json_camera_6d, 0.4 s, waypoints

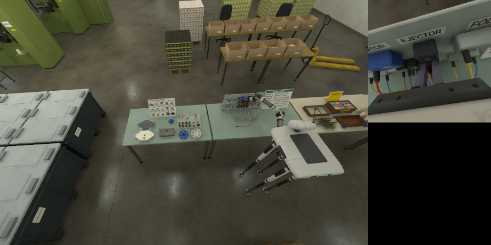R 987 -338 2076, 0 0 100, 100 -6 0, 13. Base. Camera 1783, -4 -59 -81
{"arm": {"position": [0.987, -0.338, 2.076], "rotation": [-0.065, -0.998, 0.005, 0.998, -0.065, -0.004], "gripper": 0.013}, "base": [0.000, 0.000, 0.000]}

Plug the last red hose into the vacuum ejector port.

{"arm": {"position": [0.985, -0.348, 2.086], "rotation": [-0.061, -0.997, -0.035, 0.998, -0.061, -0.003], "gripper": 0.000}, "base": [0.000, 0.000, 0.000]}
